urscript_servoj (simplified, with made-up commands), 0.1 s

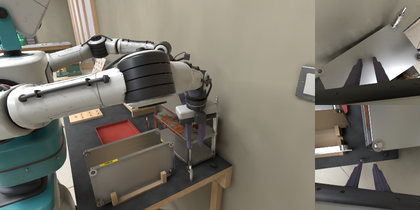R joints 105 33 -118 78 109 -67 -37, 566 -197 170, 8 10 -99, 97 -23 5, 34. L joints 104 4 -109 53 105 -66 24, 658 14 249, 32 -14 -94, -39 -92 0, 34. Torso joints 384. Base. Camera 192 -678 582, 39 84 -38, 89 -44 -5
right: servoj([1.8408, 0.5747, -2.0609, 1.3683, 1.9040, -1.1668, -0.6536])
right: rq_move(187)
left: servoj([1.8221, 0.0785, -1.9104, 0.9196, 1.8245, -1.1510, 0.4131])
left: rq_move(187)
set_torso([0.384])
set_base([0.000, 0.000, 0.0000])

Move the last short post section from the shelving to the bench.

right: servoj([1.8879, 0.5687, -2.0426, 1.3091, 1.9543, -1.1777, -0.5691])
left: servoj([1.7955, 0.0651, -1.9172, 0.8961, 1.8228, -1.1397, 0.4015])
set_base([0.000, 0.000, 0.0002])
